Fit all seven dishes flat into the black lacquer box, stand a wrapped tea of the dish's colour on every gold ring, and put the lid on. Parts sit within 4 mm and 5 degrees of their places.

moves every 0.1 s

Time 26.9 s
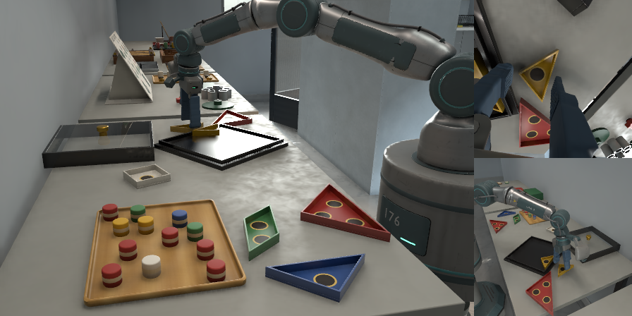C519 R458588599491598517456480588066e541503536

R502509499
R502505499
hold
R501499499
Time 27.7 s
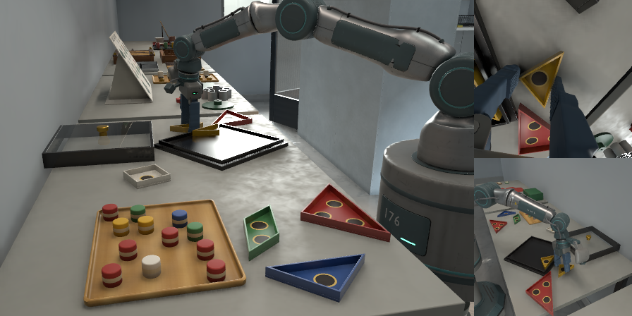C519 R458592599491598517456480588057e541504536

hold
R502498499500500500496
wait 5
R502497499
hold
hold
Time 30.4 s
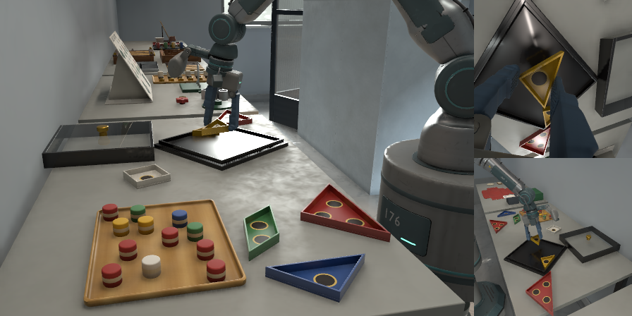C519 R482575536480598506405479525057e565454504

R523499438499476500500
R523499438498477500500
R522499443498479499500
R519500451499482499500
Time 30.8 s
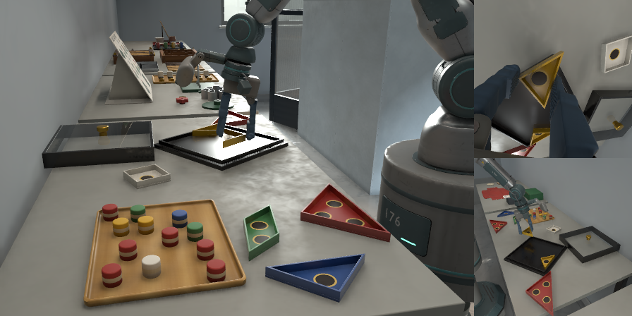C519 R492575511479598499402479492057e573447494

R512503467499487499500
R506507483499493499500
R503511494
R501511498
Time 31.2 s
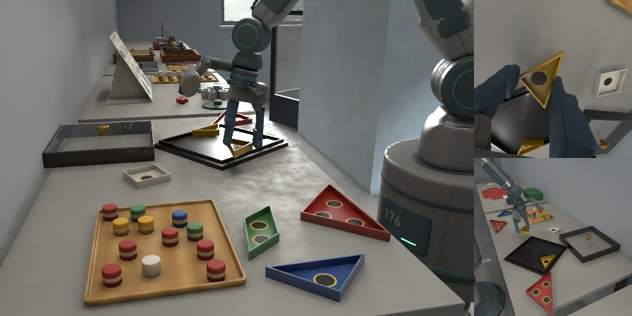C519 R496579502481598496404480480057e573447492

R501506499
hold
hold
R501498500
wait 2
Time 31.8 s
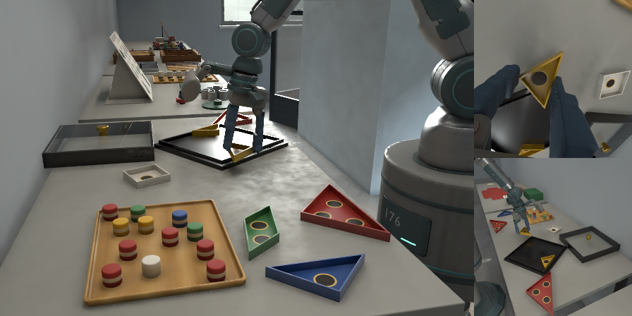C519 R496581502481598496404480480057e572447492

R501499500
hold
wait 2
R499492505500498501500
R496486512500494501500
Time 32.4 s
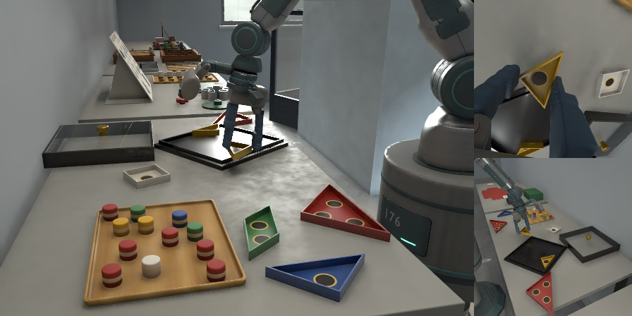C519 R495579503480598495405480478057e572447492

R489486527500487500500
R482491542500481500500
R477496554500476500500
R476498558501474500500
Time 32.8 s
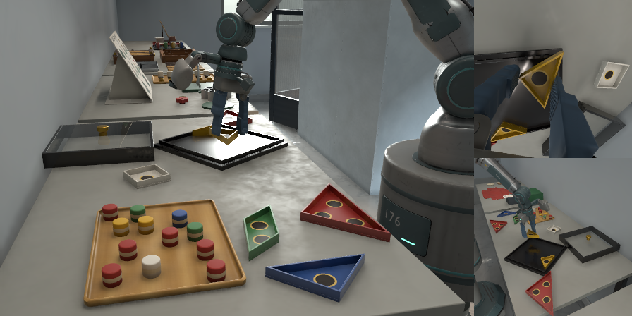C519 R486576522483598489415480451057e568451501

R478498555501475500500
R481499548501477501500
R487502533501484501500
R494505518501492500500
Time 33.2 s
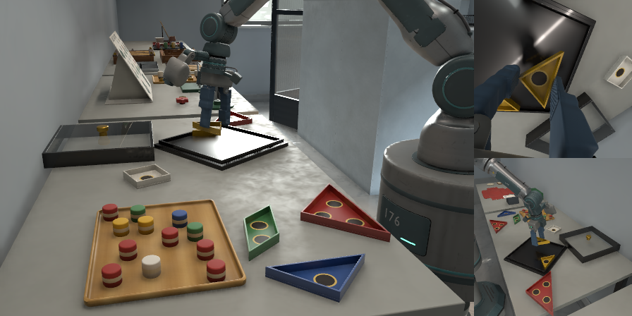C519 R478577540487598485433480429057e559461513

R499508506501497500500
R500509501
R501507499
hold
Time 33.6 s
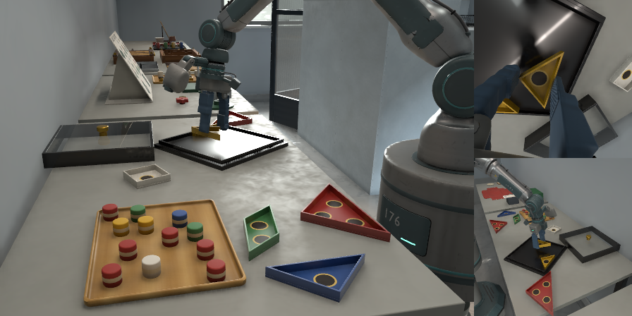C519 R478581541487598485434480428057e557464515

hold
hold
hold
R502500499
R502502499
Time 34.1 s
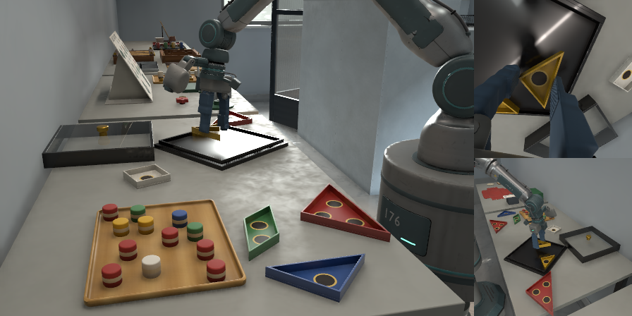C519 R478581540487598485434480428057e557464515

R502505499
R502507499
R502508499
R501508500
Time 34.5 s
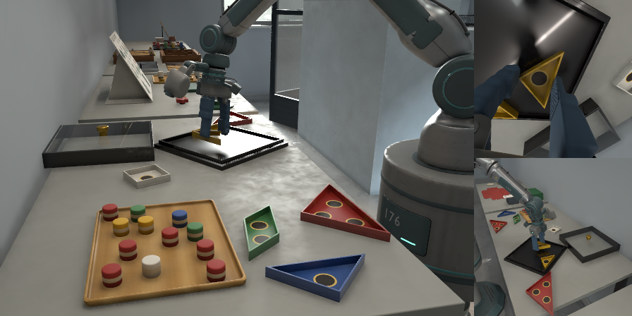C519 R478584540487598485434480428057e556465515

R501509500
R501508500
R501505499
R501502499
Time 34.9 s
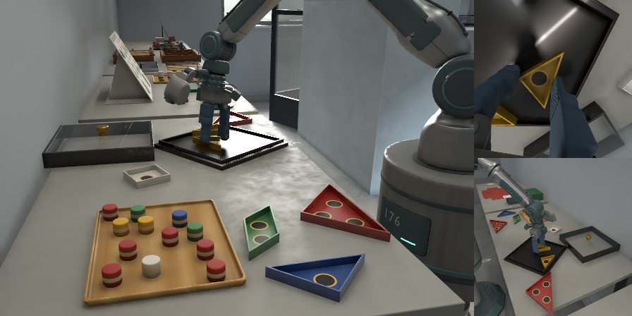C519 R478588540487598485434480428057e555467516

R501500499
hold
hold
R501500499500500500510
R501500499500500500506
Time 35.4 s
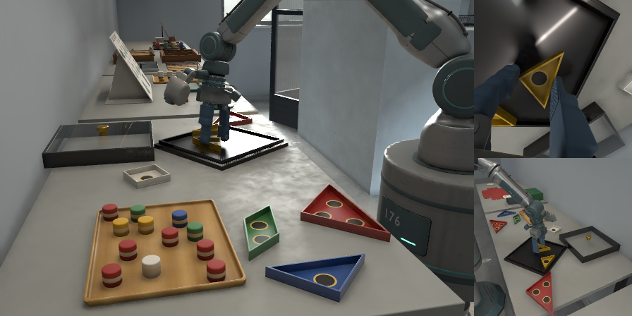C519 R478589540487598485434480428057e554467516

hold
hold
hold
hold
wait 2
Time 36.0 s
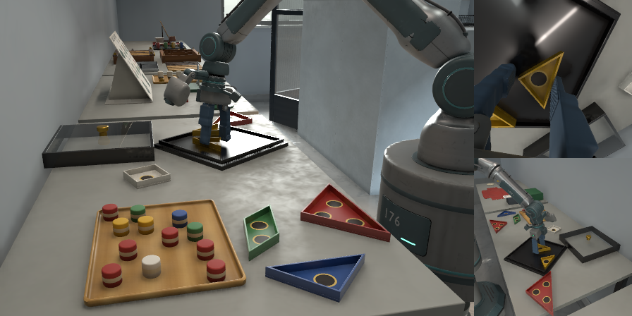C519 R478589540487598485434480428063e554467516

R501492499
R502484499
R506473498
R514467497501500499500
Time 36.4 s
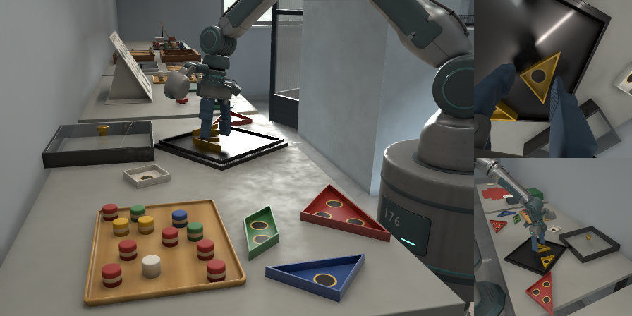C519 R478585540487598485434480428063e557464515

R531474493503500497500
R546487489505500495500
R553496488506500495500
R551501488506500495500
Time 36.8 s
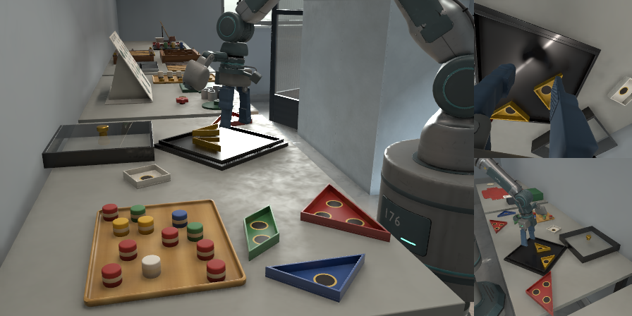C519 R493576537491599491433487427063e568453508

R537510491504501496500
R520518495502501497500
R508519499
R503514499
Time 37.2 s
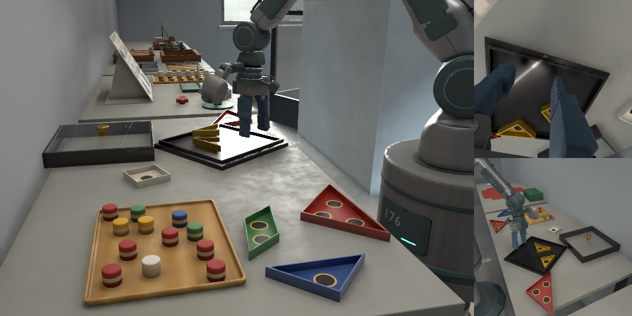C519 R506583534496600496432494427063e570452507

R502507499
hold
hold
hold
R501503500500499500500
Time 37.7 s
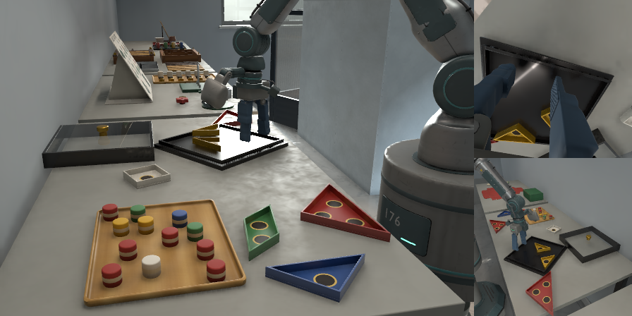C519 R506585534496600496432494427063e569452508

R501507500
R501511500
R501511500
R501509500
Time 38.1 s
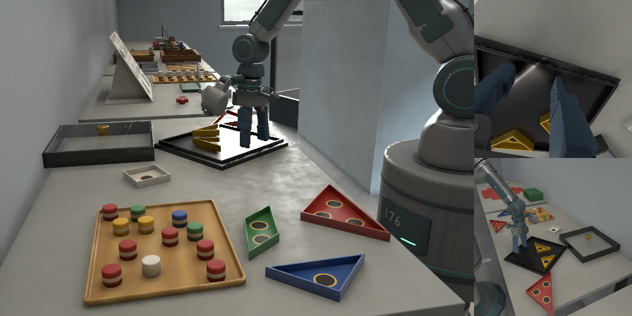C519 R506590535496600496433494426063e567454509

R501505499
R503502498
R504500497
R503499496
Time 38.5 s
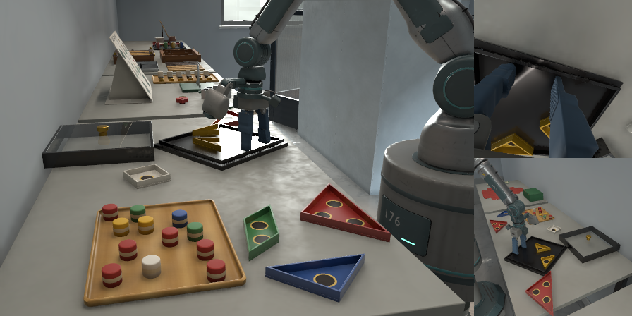C519 R507591534496600496433494426063e566455509

R502498495500501500500
R502498492500503500500
R503499486500505500500
R505499478499508500500
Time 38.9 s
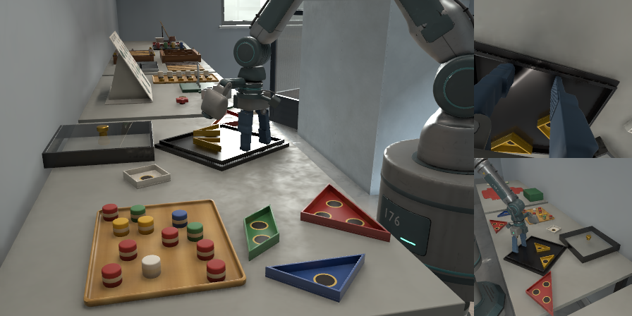C519 R506591531495600497431494428064e566454507

R507500471499511500500
R507502468499513500500
R505501469499513500500
R505501469499513501500
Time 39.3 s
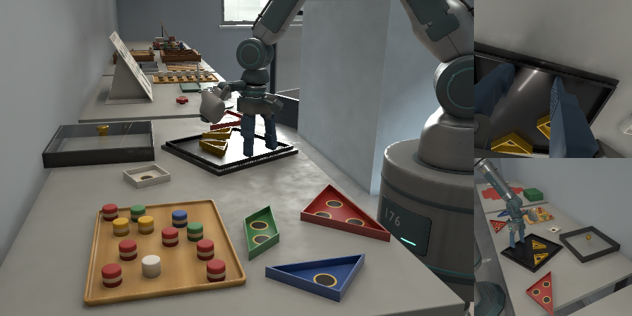C519 R508591519496600498420496440064e567452501

R505501469498512501500
R505501469498512501500
R504501470499512501500
R505501470499511501500
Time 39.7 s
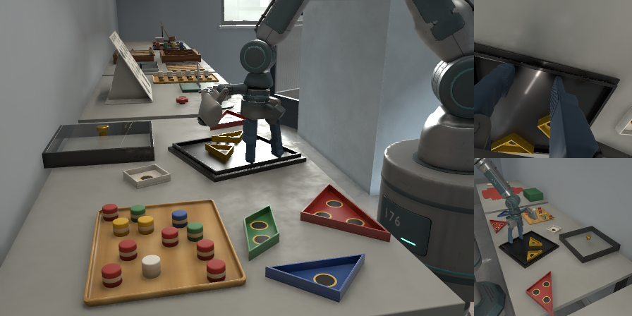C519 R510591507496600499412496453064e568450495

R505501471498511501500
R505501471498511501500
R505501471499511501500
R505501472499510502500
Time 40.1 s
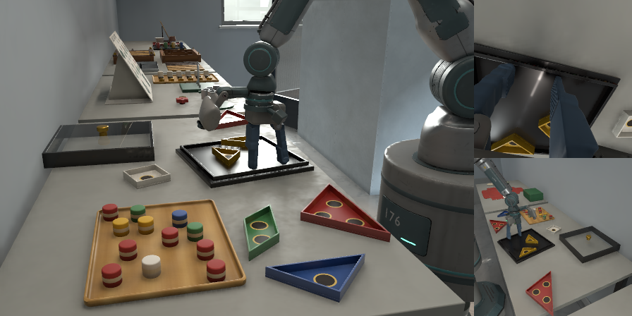C519 R511591498496600499407496463064e569449490

R505501472499510502500
R506501473499510501500
R505502474499509501500
R504501479499508501500
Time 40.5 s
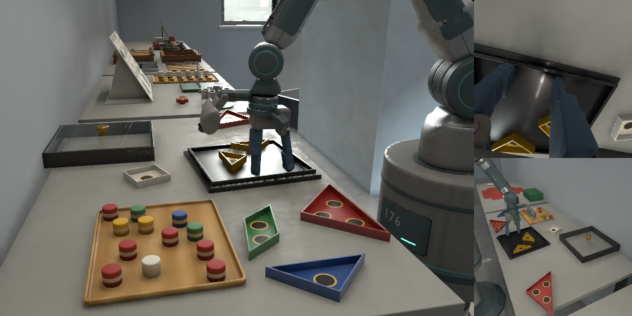C519 R513590487495600499404496473064e570448485

R504501484499506502500
R503501490499504502500
R503501494
R502502496499503501500
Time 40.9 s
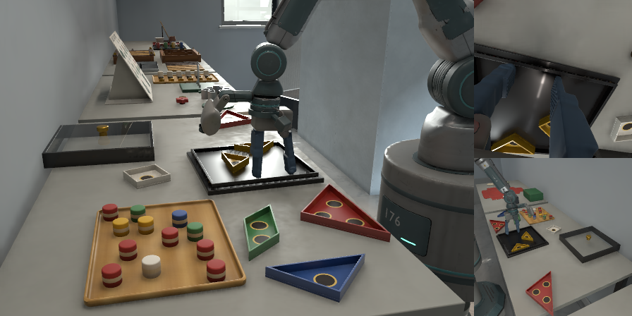C519 R513590484495600499403495477063e571448483

hold
hold
R501502500
R501501503
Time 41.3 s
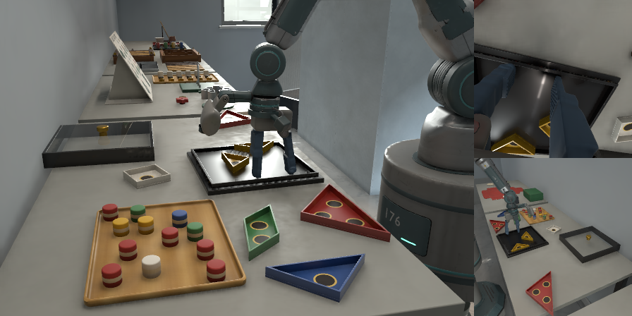C519 R513591484496600499403496478063e571448483

R500495503
R501487502
R501473503500503501500
R501464507500506501500
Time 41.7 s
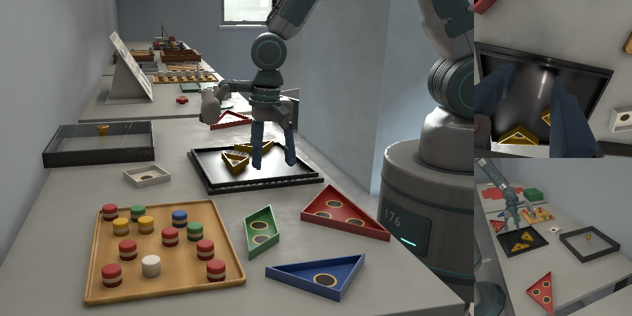C519 R513583485494600499402494482063e575445484

R500469519500514502500
R501482533500524503503
R500493545500534503500
R500498552501539503500
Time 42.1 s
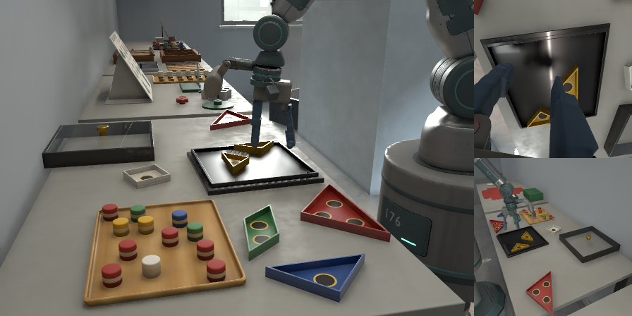C519 R512577500491600501403490521066e582442488

R500499555502541504500
R501499556503542504500
R501499556503542503500
R501499556504541503500
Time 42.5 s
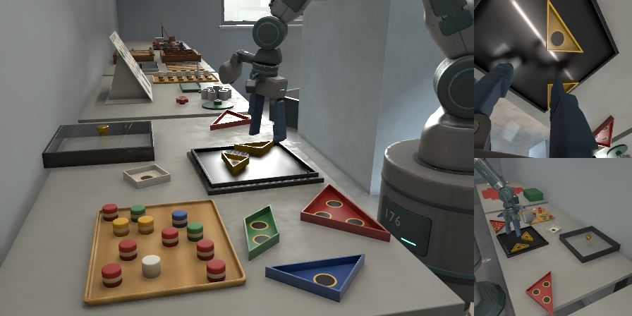C519 R512577524489599510433485573066e581443495

R501499552504538502500
R502499544504533501500
R501499529504522501500
R501500515503511501500
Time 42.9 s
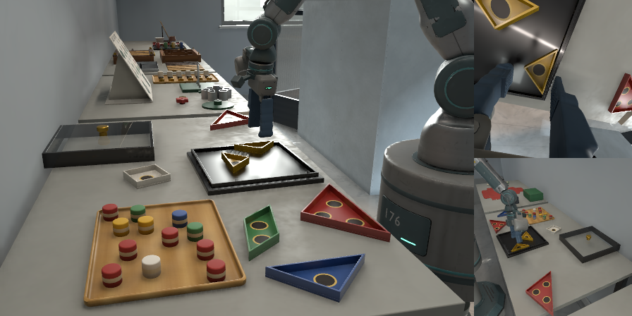C519 R512577540493598518468481593066e578446501

R501504506501504500500
R501507502
R501505500
R501501499501500500500
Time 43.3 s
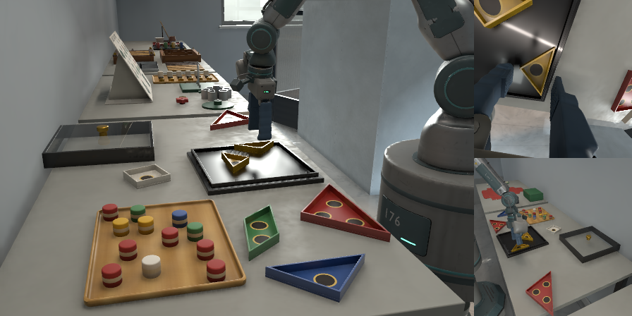C519 R512579541494598518470481593066e576447502

hold
hold
R500503499
R500509498
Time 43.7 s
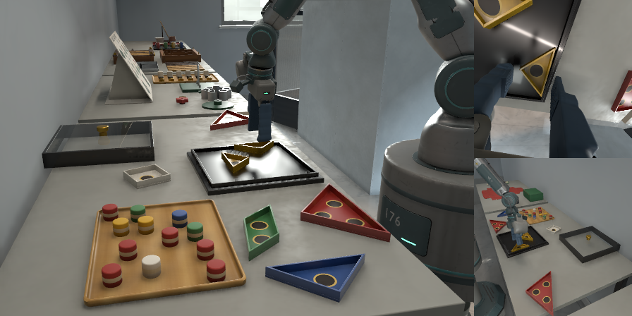C519 R511581541494598519470480593066e576447502

R500514497
R501516498
R501514499
R502510499
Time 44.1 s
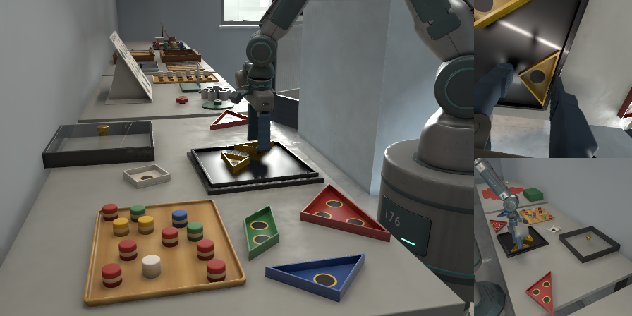C519 R511587540494598519470480593066e571450504

R501505499
R501501499
hold
R502499498500500500487
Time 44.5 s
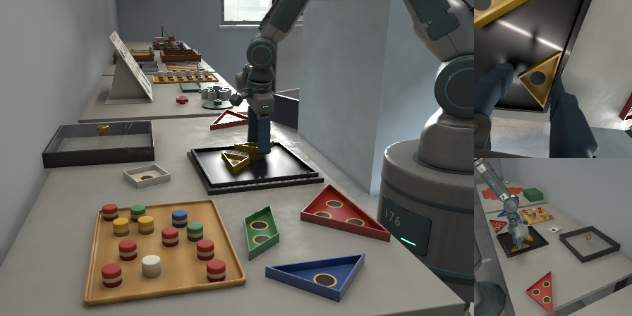C519 R511588540494598519470480593066e570451504

hold
hold
hold
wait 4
R501493500
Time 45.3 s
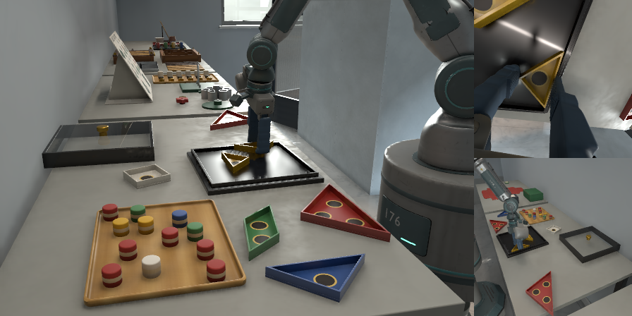C519 R512588540494598519470480593057e570451504

R502486500
R504479500500501501500
R506477501500502500500
R507485501500502500500
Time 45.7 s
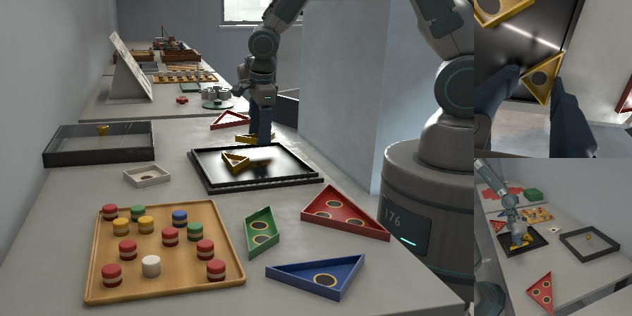C519 R513581540494598519471480594057e575447502

R507495501500502500500
R505499501500502500500
hold
hold
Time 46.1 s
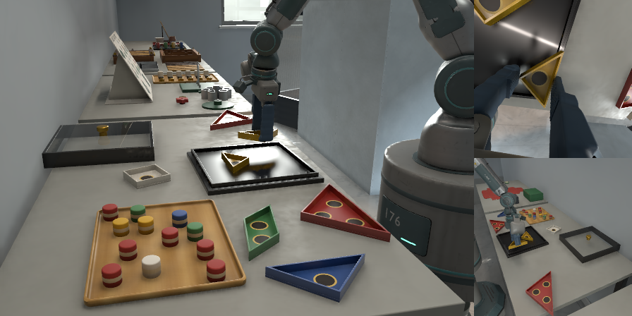C519 R514580541495598519474480594057e577447502

R501499499
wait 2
R501500500
R502502500500499500500
R502505500
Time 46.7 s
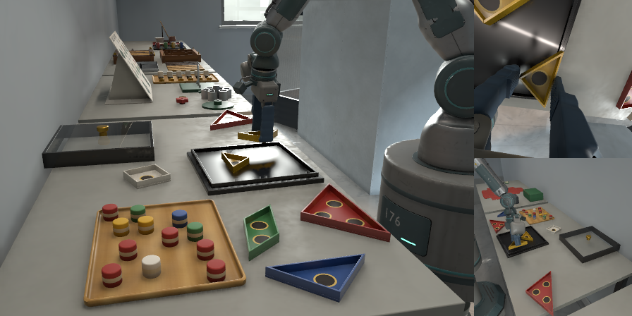C519 R514581541495598519473480594057e576447502

R501507499
R501509499
R501510499
R501509500
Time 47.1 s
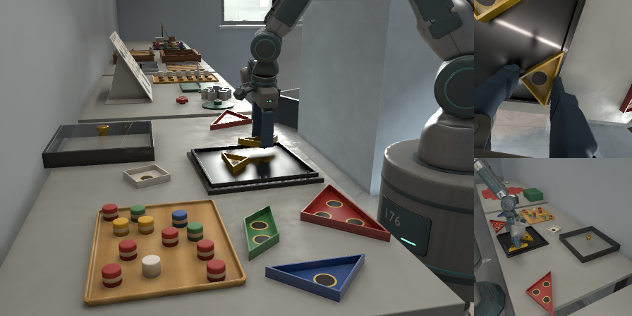C519 R514585541495598519473480594057e574449503

R501508500
R502506501
R502503502
R501500501
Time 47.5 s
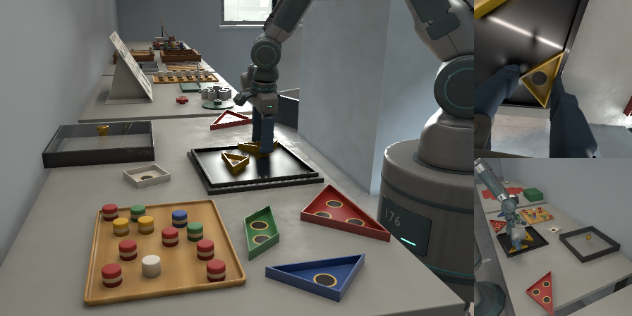C519 R514588541495598519473480594057e572450505

hold
hold
R501499500500500500510
R501499500500500500506
hold
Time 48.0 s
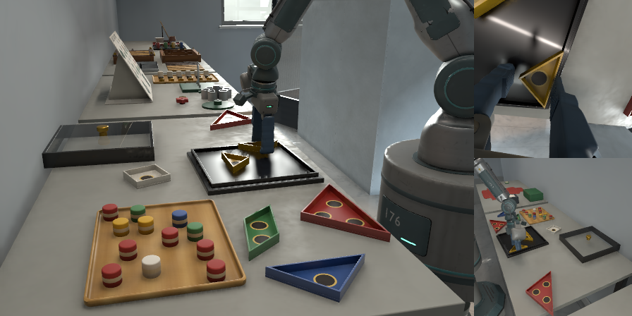C519 R514589541495598519473480594063e572450505

hold
R501499499
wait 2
R501492500
R501483501
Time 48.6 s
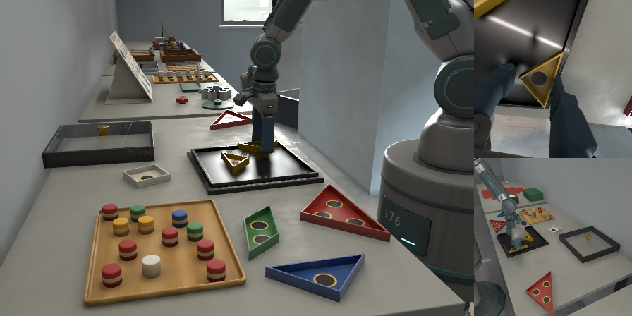C519 R514588541495598519473480594063e572450504

R501473503500499500500
R499468507500497500500
R494476522499492500500
R490489539498486499489
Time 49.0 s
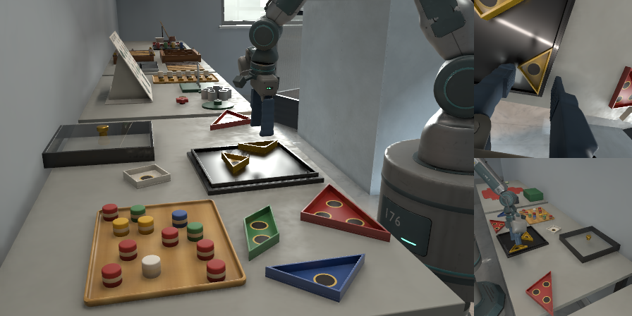C519 R513577546493598518467481592063e578447504

R485498554498480499500
R482498561498476499500
R483498564498475498500
R483499565498475498500
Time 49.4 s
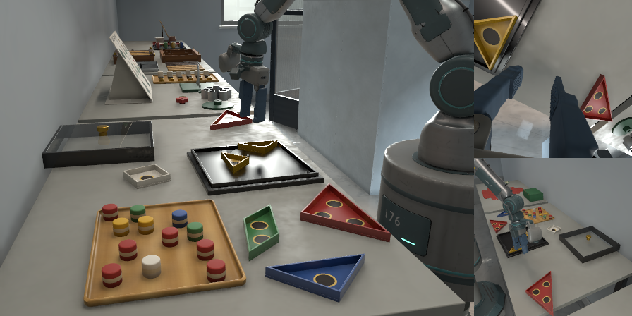C519 R505576570492599511438486578052e572455518

R482499566499475499500
R482499565499475499500
R483498565499475498500
R483498564500475498500
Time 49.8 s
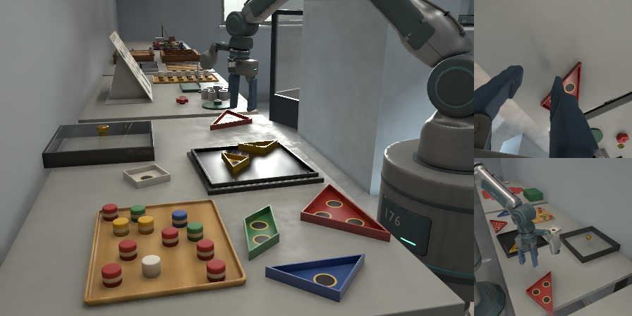C519 R497577595492600505416490554052e564471536

R484499557500478498500
R486499549500481498500
R491502537501486499500
R495506523501491500500
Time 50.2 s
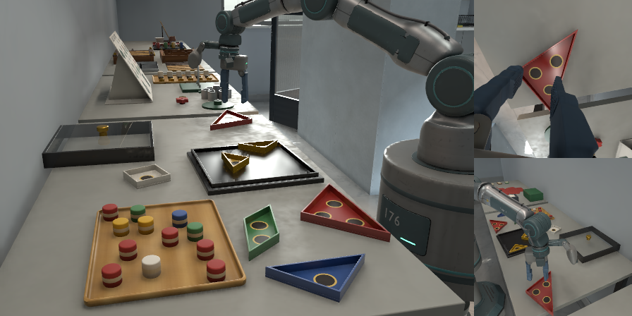C519 R490577620495600500403495524052e558495551

R498509511501495500500
R499511503
R500509500
R501503499
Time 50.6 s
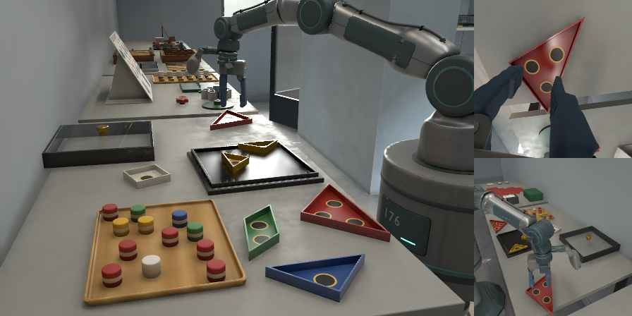C519 R489582623495600501402495519052e556502553

hold
hold
hold
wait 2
R502498498
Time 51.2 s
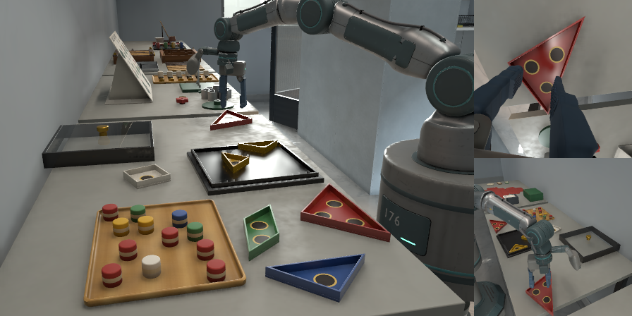C519 R489582623495600501402495520052e556502553

hold
hold
hold
R500505499
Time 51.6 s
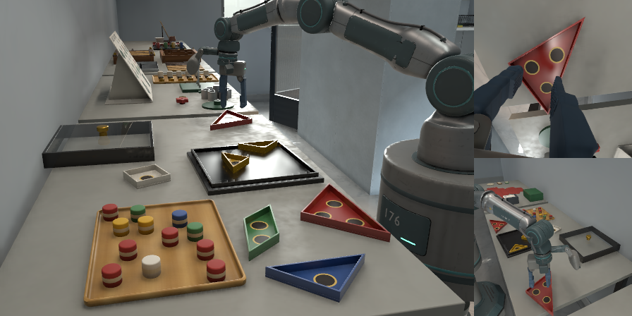C519 R489582623495600501402495520052e556502553

R500511498
R500518498
R501519498
R501518499
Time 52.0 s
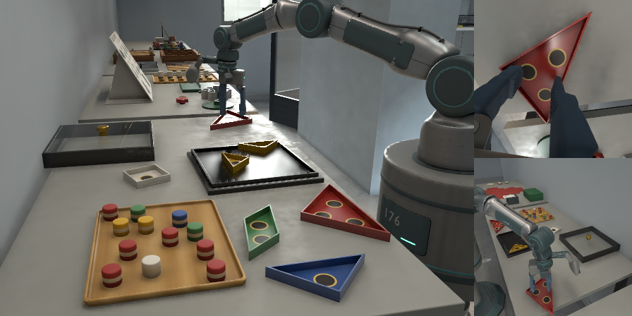C519 R488590622495600501402495520052e555505553

R501512499
R501506499
R502502499500501501518
R502500499
